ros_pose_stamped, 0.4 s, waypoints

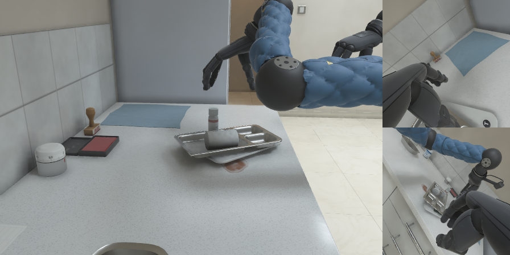R 364 112 169, 20 20 -96, 33 91 26, 23, tips 17 27 123, 25 66 124, 6 67 125, -13 40 66. L 548 354 155, 6 -4 -100, -77 -63 -2, 96, tips 17 13 122, 29 -102 125, 6 -107 125, -18 -107 121. Camera -95 998 345, 74 -59 -33, -62 -78 -1
right_pose: {position: {x: 0.3642, y: 0.1119, z: 0.1694}, orientation: {x: 0.177, y: 0.974, z: 0.116, w: 0.082}}
right_gripper: {position: 0.0225}
right_thumb: {thumb_x: 0.0170, thumb_y: 0.0273, thumb_z: 0.1232}
right_index: {index_x: 0.0253, index_y: 0.0661, index_z: 0.1244}
right_middle: {middle_x: 0.0056, middle_y: 0.0666, middle_z: 0.1248}
right_ring: {ring_x: -0.0131, ring_y: 0.0402, ring_z: 0.0663}
left_pose: {position: {x: 0.5477, y: 0.3542, z: 0.1553}, orientation: {x: 0.903, y: -0.428, z: 0.037, w: 0.005}}
left_gripper: {position: 0.0960}
left_thumb: {thumb_x: 0.0170, thumb_y: 0.0128, thumb_z: 0.1219}
left_index: {index_x: 0.0287, index_y: -0.1022, index_z: 0.1247}
left_middle: {middle_x: 0.0056, middle_y: -0.1071, middle_z: 0.1250}
left_ring: {ring_x: -0.0180, ring_y: -0.1067, ring_z: 0.1210}

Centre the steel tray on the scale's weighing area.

right_pose: {position: {x: 0.3643, y: 0.1112, z: 0.1693}, orientation: {x: 0.177, y: 0.974, z: 0.113, w: 0.081}}
right_gripper: {position: 0.0229}
right_thumb: {thumb_x: 0.0169, thumb_y: 0.0274, thumb_z: 0.1232}
right_index: {index_x: 0.0250, index_y: 0.0662, index_z: 0.1243}
right_middle: {middle_x: 0.0056, middle_y: 0.0671, middle_z: 0.1242}
right_ring: {ring_x: -0.0133, ring_y: 0.0403, ring_z: 0.0657}
left_pose: {position: {x: 0.5636, y: 0.3012, z: 0.1040}, orientation: {x: 0.880, y: -0.475, z: 0.005, w: 0.002}}
left_gripper: {position: 0.0958}
left_thumb: {thumb_x: 0.0172, thumb_y: 0.0131, thumb_z: 0.1221}
left_index: {index_x: 0.0289, index_y: -0.1063, index_z: 0.1230}
left_middle: {middle_x: 0.0056, middle_y: -0.1073, middle_z: 0.1250}
left_ring: {ring_x: -0.0181, ring_y: -0.1069, ring_z: 0.1209}
